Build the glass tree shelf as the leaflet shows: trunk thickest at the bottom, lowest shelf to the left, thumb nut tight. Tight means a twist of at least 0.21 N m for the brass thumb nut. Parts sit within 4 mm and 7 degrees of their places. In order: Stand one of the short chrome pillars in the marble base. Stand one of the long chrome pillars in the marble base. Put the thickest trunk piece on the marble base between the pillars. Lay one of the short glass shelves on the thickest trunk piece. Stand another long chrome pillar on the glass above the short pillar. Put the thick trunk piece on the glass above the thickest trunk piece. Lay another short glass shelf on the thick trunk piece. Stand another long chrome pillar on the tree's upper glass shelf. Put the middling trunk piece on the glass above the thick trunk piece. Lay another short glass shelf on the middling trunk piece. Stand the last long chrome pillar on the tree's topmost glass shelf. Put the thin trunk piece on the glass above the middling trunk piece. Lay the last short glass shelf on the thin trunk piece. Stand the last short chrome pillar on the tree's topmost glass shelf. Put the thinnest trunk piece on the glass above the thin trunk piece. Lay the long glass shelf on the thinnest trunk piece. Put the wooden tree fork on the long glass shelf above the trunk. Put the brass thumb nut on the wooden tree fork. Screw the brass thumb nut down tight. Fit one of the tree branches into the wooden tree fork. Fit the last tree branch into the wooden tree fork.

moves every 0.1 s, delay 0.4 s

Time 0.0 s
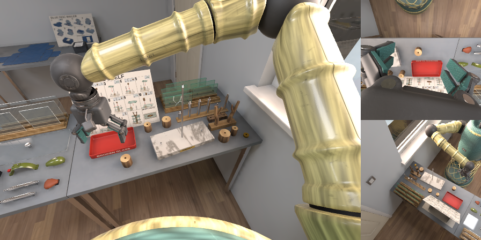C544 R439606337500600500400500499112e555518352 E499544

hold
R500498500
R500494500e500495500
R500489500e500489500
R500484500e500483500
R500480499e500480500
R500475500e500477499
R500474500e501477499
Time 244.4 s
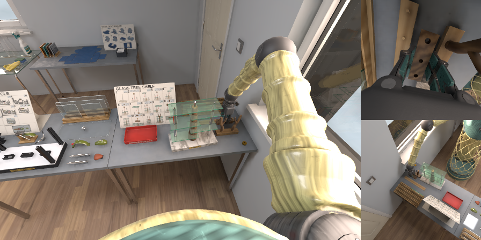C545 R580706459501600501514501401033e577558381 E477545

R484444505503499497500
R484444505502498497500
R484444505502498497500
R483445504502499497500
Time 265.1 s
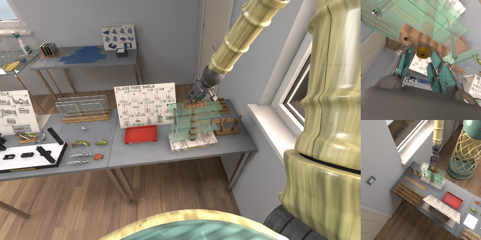C545 R521634428478585548411502455044e564482344 E477545

R499501499485500492500
R500502499484500491500
R500502499483500492500
R500501499483500492500
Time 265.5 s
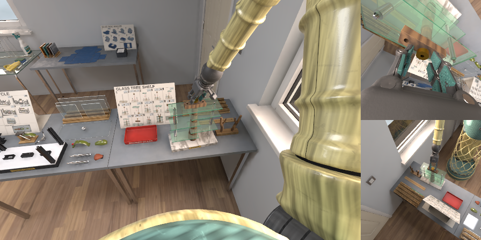C545 R521634428480589541411501454044e558481344 E477545

R501501499484500492500
R500501499487500493500
R500501499491500495500
R500501499495500497500
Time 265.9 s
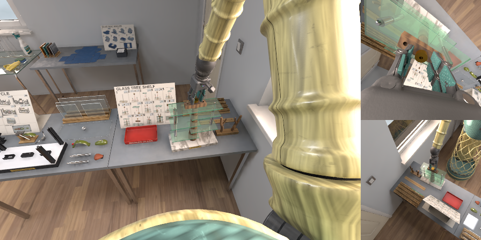C545 R521635427491598518411500454044e537482344 E477545

hold
hold
hold
hold
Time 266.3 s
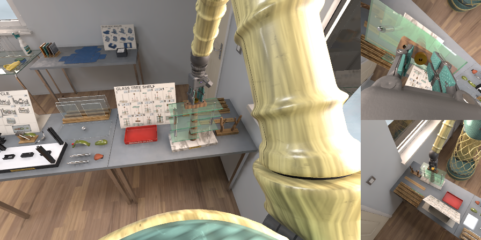C545 R521635427500600501411500454044e524487346 E477545

hold
hold
R500500500
hold
hold
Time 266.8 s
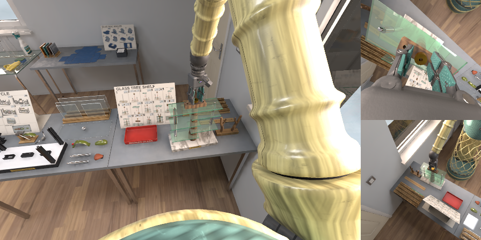C545 R521635427500600500411501454044e523487346 E477545

R500502499500484500495
R500504499500467500500e521501506
R501503500500456500500
R501500501500451500500
R499499500500448500500
R499499499500448500500
R499500499500448500500
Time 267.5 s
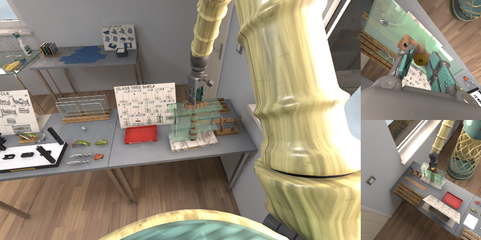C545 R521636427500600500425500434039e527487348 E477545

R500500500500448500500
R500500500500448500500e537508506
R500500500500449500500
R499500499500449500500
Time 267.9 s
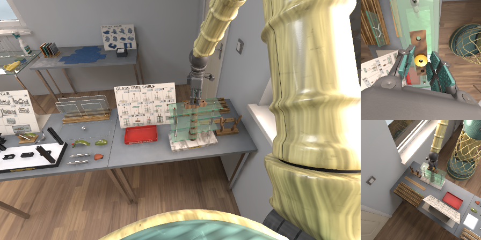C545 R521636427501600500490500400039e543488350 E477545

R499499499500448500500
R500500500500448500500
R500500500500448500500
R500500500499449500500
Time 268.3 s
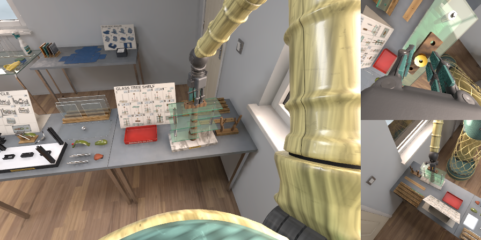C545 R522636427501600500563500422039e559491353 E477545

R499500499499452500500
R499500499500463501500
R499500499500476501461
R500499499500489500500
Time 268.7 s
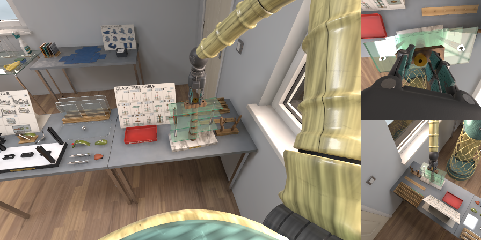C545 R522636427501600501599499489039e576497355 E477545

hold
R500499500500500500500
R500499500500503500500
R500499500500518500500
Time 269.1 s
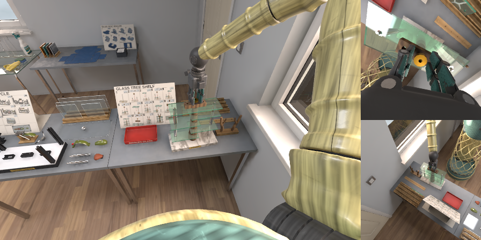C545 R522637427500600500590500543033e586504357 E477545

R500499500500535500500
R500499500500548499500
R500499500500555499500e462478494
R500499500500557500500
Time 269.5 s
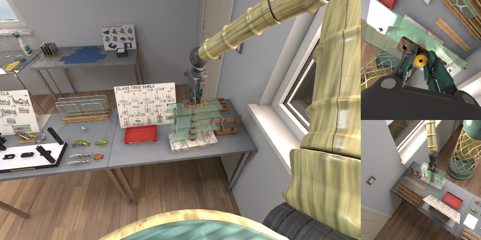C545 R522637427500600500589500545026e586504357 E477545

R500499500500557499500
R500499500500557499500
R500499500500557499500
R500499500500557499500e453488492
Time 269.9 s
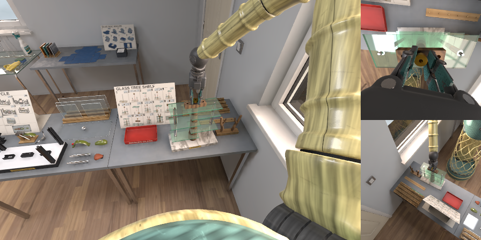C545 R522637427500600500598500482026e575497356 E477545

R500499500500557499500
R500499500500557499500
R500499500500557499500
R500499500499556499500
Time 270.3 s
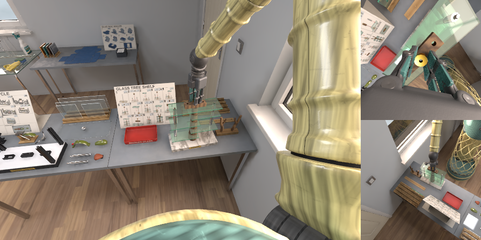C545 R521637427500600500552500415026e559491353 E477545

R500499500499556499500
R500499500500556499500e454502493
R500499500500556500500
R500499500500557500500e454507492
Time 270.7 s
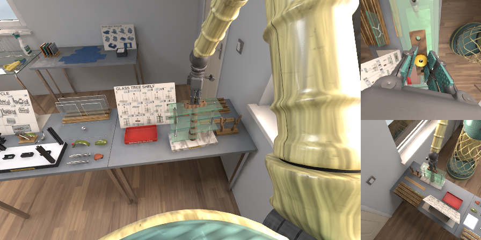C545 R521637427500600501470501405026e540487350 E477545

R500499500500557500500
R500499500499557499500
R500499500499556500500
R500499500500556500500
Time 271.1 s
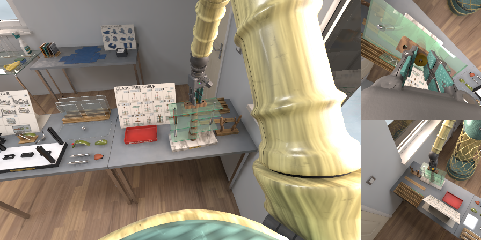C545 R521637427500600500409500459026e523488347 E477545

R500499500500553499500
R500499500500541499500e467516494
R500499500500528499500
R500499500500514499500
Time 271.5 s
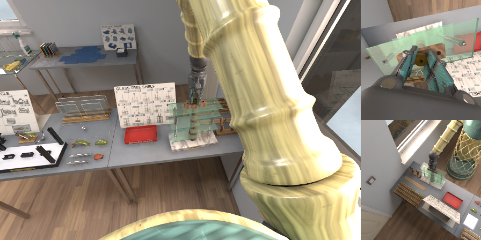C545 R521637427500600500409500541026e504493344 E477545

hold
hold
R500499500500500500514
R500499500500500500512
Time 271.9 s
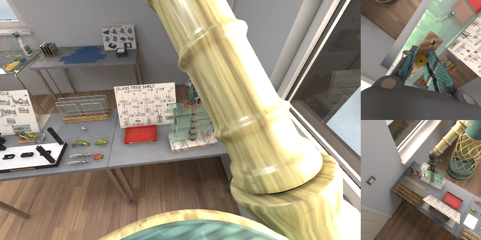C545 R521637427500600500450500587026e492498342 E477545

hold
hold
R500500499500496499500
R500500499500482499500
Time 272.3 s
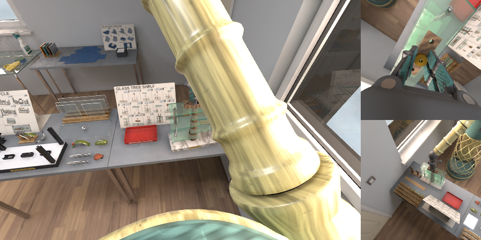C545 R521637427500600500454500589027e491499342 E477545

R500499499500465500500
R501499500500452500500
R501499500500446500500e536485507
R500499500500444500500
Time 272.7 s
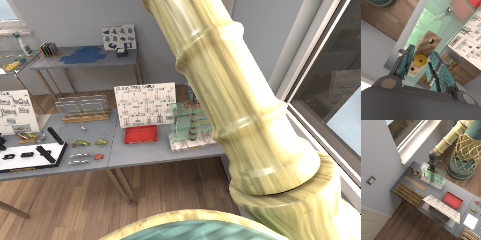C545 R521637427500600500452500588038e491499342 E477545

R499500499499444500500
R499499499500444500500
R500499500500443500500
R500500500500443500500e540494507
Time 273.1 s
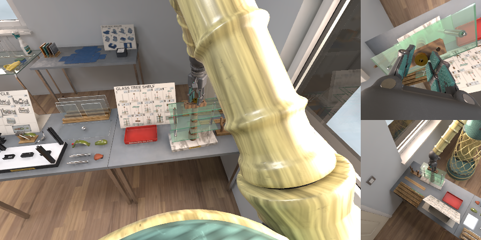C545 R521636427501600500409500541038e503493344 E477545

R500500500500444500500
R499500500500444500500
R500499499500444500500
R500499499499444500500
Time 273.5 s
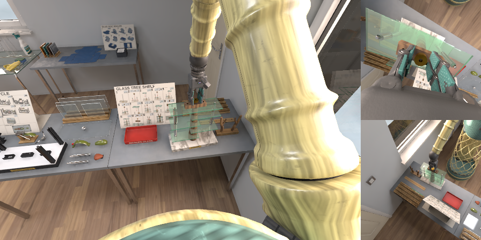C545 R521636427501600500409501459038e521488347 E477545

R500500500499444500500e541505507
R499500500500444501500
R499500499500444501500
R500500499500443500500
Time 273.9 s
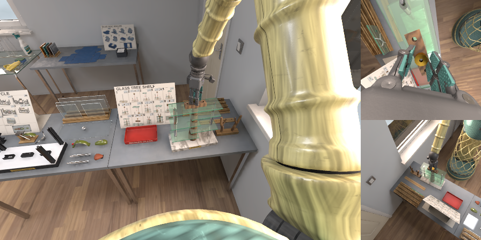C545 R522637427501600500470501405038e539487350 E477545

R501500500500443500500e538513507
R500500500500444500500
R499500499500444500500
R499500499500444500500
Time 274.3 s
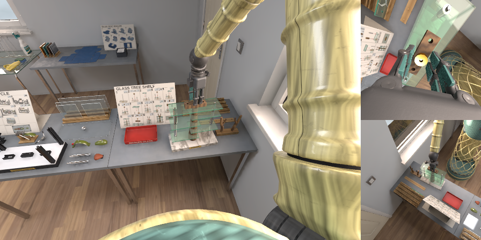C545 R522636427500600500551500414038e558490352 E477545

R500500500500447500500
R500500500500459501500
R499500500500473501461
R499499499500486500500
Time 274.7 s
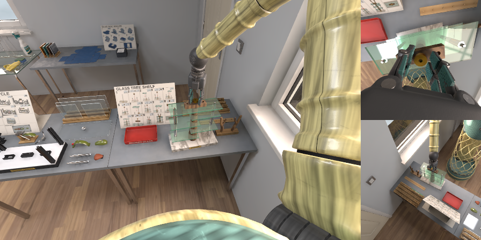C545 R522637427501600500598499482038e574497355 E477545

hold
hold
R500499500500504500500
R500499499500518500500
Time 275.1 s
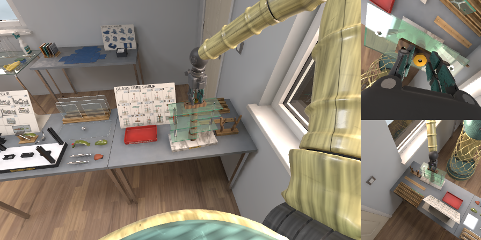C545 R522637427500600500591500542035e585503357 E477545

R500499499500535500500
R500499499500548500500
R500499499500555500500
R500499499500557500500
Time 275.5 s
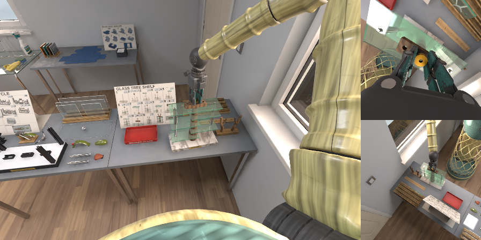C545 R522637427500600500589500545026e586504357 E477545

R500499499500558500500
R500499499500558500500
R500499499500557499500
R500499499500557499500
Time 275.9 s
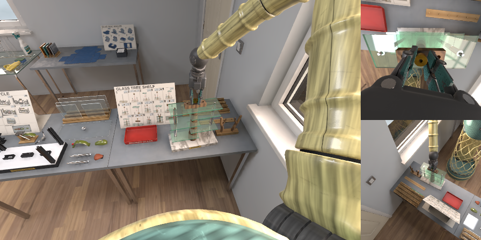C545 R522637427500600500598500483026e575497355 E477545

R500499499500557499500e454491492
R500499500499556499500
R500499500499556500500
R500499500500557499500e453497493
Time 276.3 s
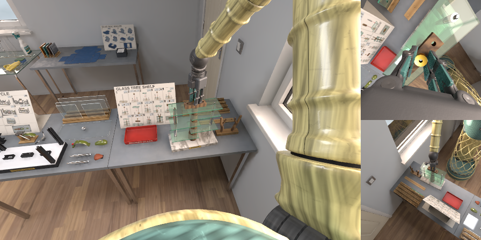C545 R522637427500600500552500414026e558491353 E477545

R500499500500557499500
R499499500499556499500
R500499500499556499500e453505492
R500499500500557500500
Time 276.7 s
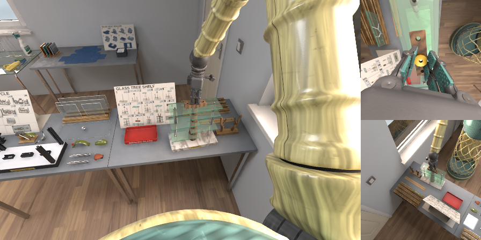C545 R522637427500600500470500405026e541487350 E477545

R500499500500557499500
R500499500500556499500
R500499500500556499500
R500499500500556499500e456517492
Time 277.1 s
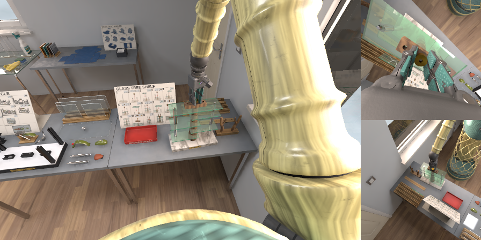C545 R521637427500600500409500459026e522488347 E477545

R500499500500553499500
R500499500500541499500
R500499500500528499500
R501499500500514499500
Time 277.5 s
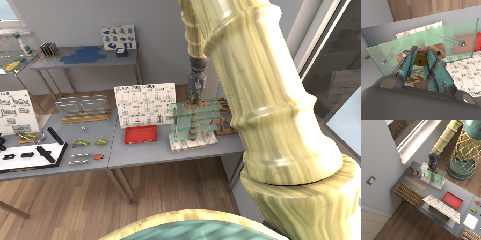C545 R521637427500600500409500541026e504492344 E477545

R501499500500504499500
hold
hold
R500499500500500499514
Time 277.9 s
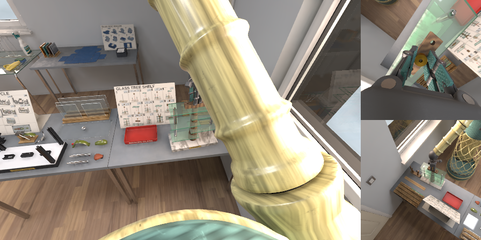C545 R521637427500600500450500587026e492498342 E477545

R500499500500500500512
hold
hold
R500500499500490499500e501499500
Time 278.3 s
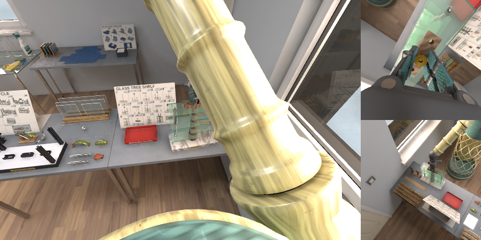C545 R521637427500600500454500589026e491498342 E477545

R500499499500473499500
R500499499500458500500
R501499500500449500500
R501499500500445500500e537486506
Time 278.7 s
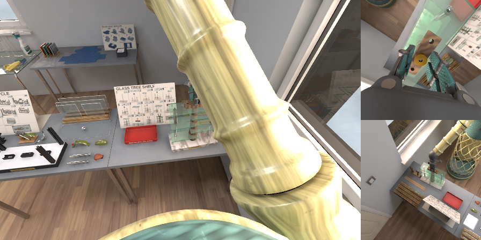C545 R521637427500600500453500588038e491498342 E477545

R499500500500443500500
R498500499500443500500
R499499499499443500500
R501499500500444500500
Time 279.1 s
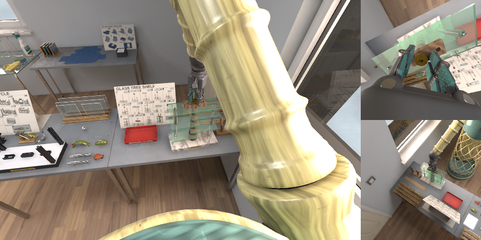C545 R521636427501600500409500542039e501493343 E477545

R501499500500444500500e540495507
R500500499500444500500
R499500500500444500500
R499499500500444500500
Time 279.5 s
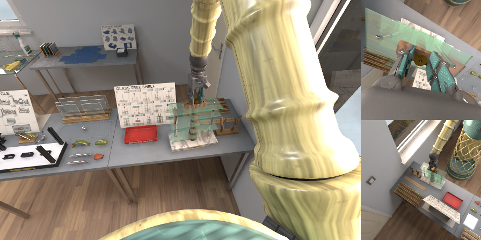C545 R521636427501600500409501459039e519488346 E477545

R500499500500443500500e541504507
R500500499500443500500
R500500499499444500500
R500500500499444500500
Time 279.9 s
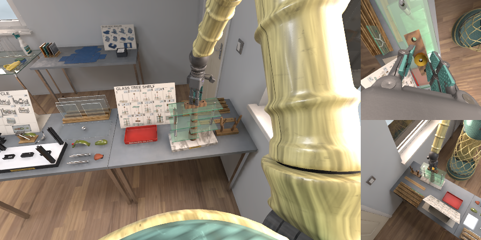C545 R522636427501600500470501405039e537487349 E477545

R500500500500444501500e541512507
R500500500500444501500
R499500499500444500500
R499500499500444500500
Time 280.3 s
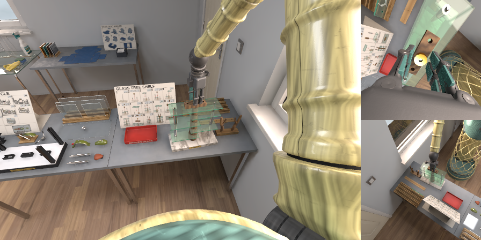C545 R522636427501600500551499414039e555489352 E477545

R499500499500444500500
R500500500500452500500
R500500500500465500500
R499500499500480500461
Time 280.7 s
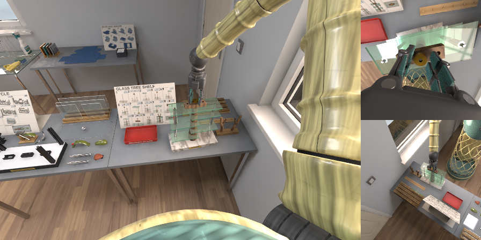C545 R522637427501600500598499481038e572496355 E477545

R499499499500492500500
hold
R500499500
hold
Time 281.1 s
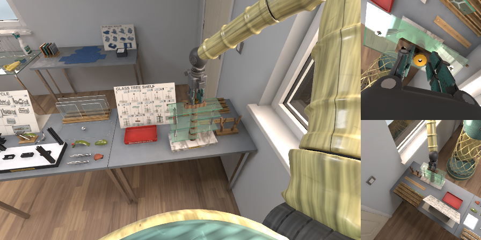C545 R522637427501600500590499543038e584503357 E477545

hold
R500499500500510500500
R500499500500527500500
R500499500500542500500
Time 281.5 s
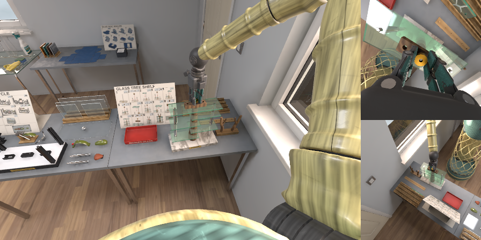C545 R522637427501600500589499546026e586504357 E477545

R500499500500552500500
R500499500500556500500
R500499500500557500500
R500499500500557499500
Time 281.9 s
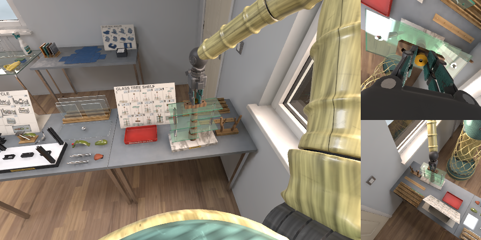C545 R521637427500600500598499522026e583502357 E477545

R500499500500557499500
R500499500500557499500
R500499500500557499500e452489492
R500499500500557499500
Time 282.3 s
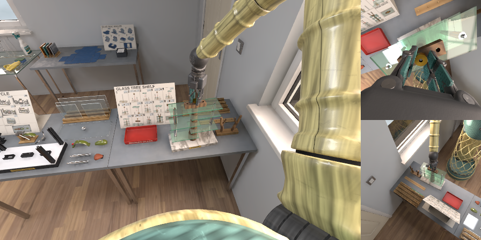C545 R522637427500600500582500443026e569495355 E477545

R500499500499556499500
R500499500499556499500
R500499499499557499500
R500499499499557499500
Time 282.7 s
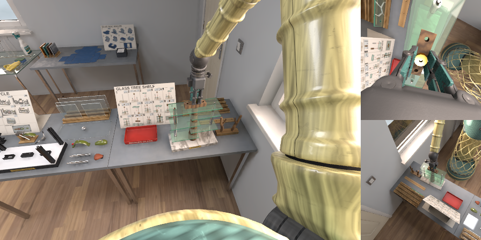C545 R521637427499600500512501401026e552489352 E477545

R500499499499556499500e452504492
R500499499499556499500
R500499499499556499500
R500499499499557499500
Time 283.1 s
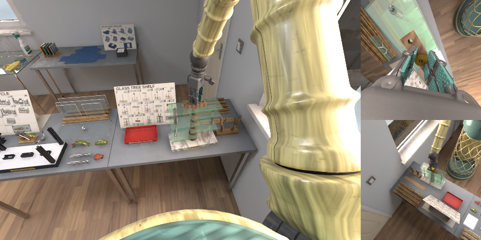C545 R521637427500600501433500425026e534487349 E477545

R500499499500557499500
R500499499500556499500
R500499499500555499500e456517493
R500499500500548499500
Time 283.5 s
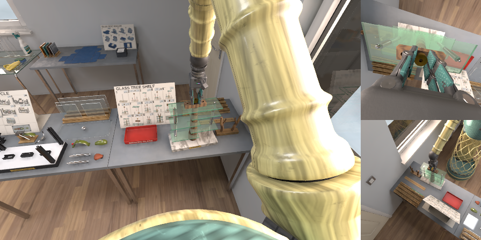C545 R521637427500600500400500500026e516489346 E477545

R500499500500535499500
R500498500500520499500
R500498500500508499500
hold
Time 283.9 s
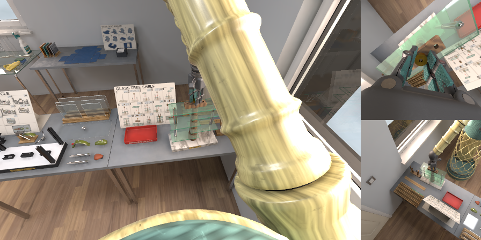C545 R521637427500600500432500574026e498495343 E477545

hold
R500498500500500500515
R500498500500500500512
hold
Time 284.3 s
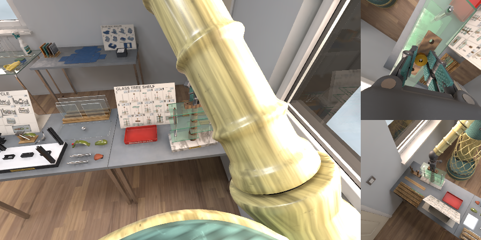C545 R521637427500600500454500589026e491499342 E477545

hold
R500501499499497500500
R500500499499482500500
R500499500500466500500e520490503
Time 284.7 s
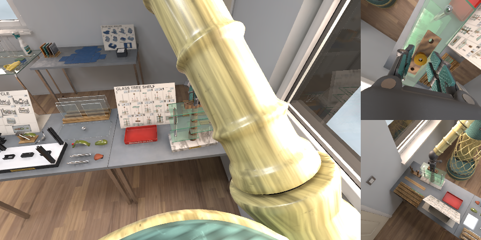C545 R521637427500600500454500589039e491499342 E477545

R500499500500454500500
R500500499500447500500
R500499500500445500500
R500500500500445500500
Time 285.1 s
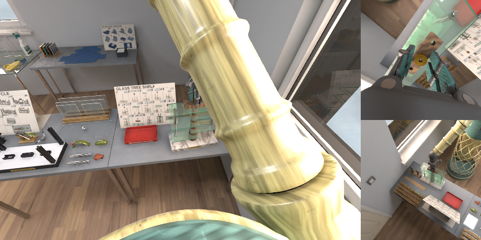C545 R521637427500600500439500579039e493498342 E477545

R500499500500445500500e539489506
R500499499500445500500
R499499499500445500500
R499500499500445501500
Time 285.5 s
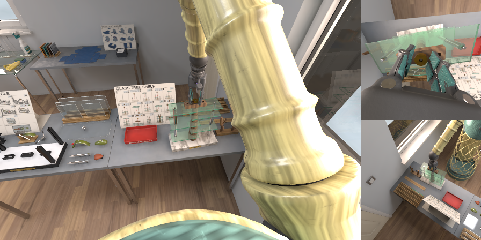C545 R521637427501600500401501513039e508491345 E477545

R500500500500445501500e540498507
R500500500500445500500
R499499500500445500500
R499499499500445500500
